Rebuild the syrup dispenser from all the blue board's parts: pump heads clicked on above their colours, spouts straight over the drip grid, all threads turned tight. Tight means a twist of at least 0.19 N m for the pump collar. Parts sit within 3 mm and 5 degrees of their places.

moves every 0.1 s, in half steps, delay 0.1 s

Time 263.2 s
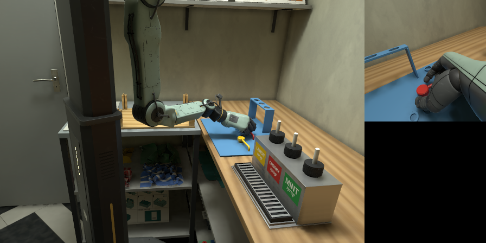C521 R584619552553564555577489438027t520524649i520588650m508552589r487548579e469575477

R500478500
R500486500
hold
hold
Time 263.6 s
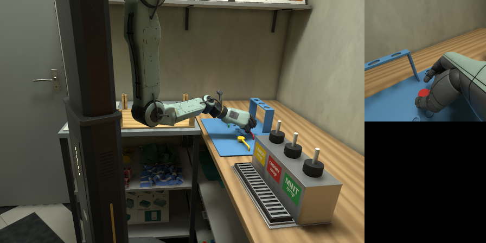C521 R584615552553565555577489438027t520524649i520588650m508552589r487548579e468575477

hold
Rt500499500i500502500m500500501
Rt500492502i501510502m499501511
Rt500478502i504522502m498516540
Rt500469500i508531500m498549556
Rt500474498i508525498m499563548
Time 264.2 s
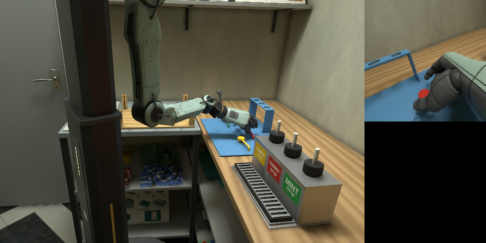C521 R584615552553564555578489438051t519510651i522604652m507557615r487548579e468575477

Rt500482496i507515497m502552521
Rt500492498i504506498m502529502
Ri502503499m502516499
hold
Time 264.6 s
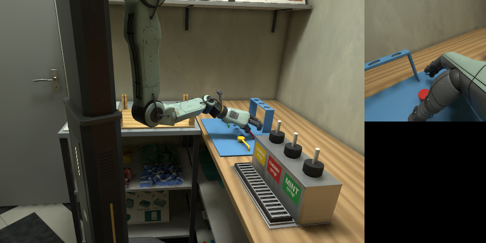C521 R584615552553564555578489438113t519487648i530620651m508619649r487548579e468575477

Rm500505501
R496494507497494503500t500503501i501498500m500492500
R489482520493486505500t500507501i500494500m500488500
R486478530488478508500t500510501i500492500m500488500
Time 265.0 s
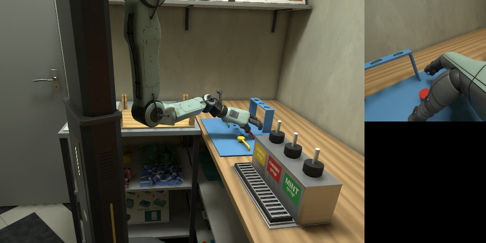C521 R583614553550566556580489441113t519488648i531619651m508621650r487548579e468575477

R484484536483470512500t500511500i500493498m500491500
R481488539480466515500t500510500i500493499m500491500
R481490539477462512500t500510500i500492500m500490500
R483492540476460511500t500511500i500491500m500489500
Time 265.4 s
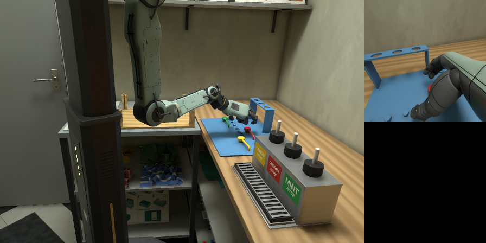C521 R579611561531577555592490462088t519502649i530610650m508608650r487548579e469575478

R483494540474458510500t500512500i500489500m500489500
R481494542471454507500t500511500i500490500m500489500
R479496545468452505500t500511500i500489500m500489500
R475496552463446501500t500510500i500489500m500495500
